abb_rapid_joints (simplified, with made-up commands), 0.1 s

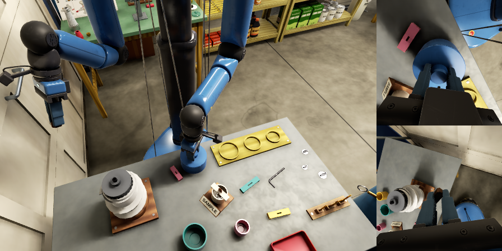R joints 14 -7 143 0 -111 -155, 404 -298 1134, 42 -10 -90, -60 -78 -19, 15. L joints -25 -9 100 0 -90 -87, 348 93 872, 0 0 -100, -93 37 0, 33. Torso joints 832. Base. Camera 779 124 1620, -60 -6 -80, -6 100 -3
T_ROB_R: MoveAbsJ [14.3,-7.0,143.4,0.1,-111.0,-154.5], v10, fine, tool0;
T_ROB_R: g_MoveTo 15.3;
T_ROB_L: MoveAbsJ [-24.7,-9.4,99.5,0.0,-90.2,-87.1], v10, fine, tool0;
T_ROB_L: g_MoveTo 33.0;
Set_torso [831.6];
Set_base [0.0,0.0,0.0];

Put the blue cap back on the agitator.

T_ROB_R: MoveAbsJ [14.3,-7.1,143.5,0.1,-111.0,-154.5], v10, fine, tool0;
T_ROB_R: g_MoveTo 9.5;
T_ROB_L: MoveAbsJ [-24.7,-9.6,102.0,-0.1,-92.5,-87.1], v100, fine, tool0;
T_ROB_L: g_MoveTo 0.4;
Set_base [0.0,0.1,0.0];
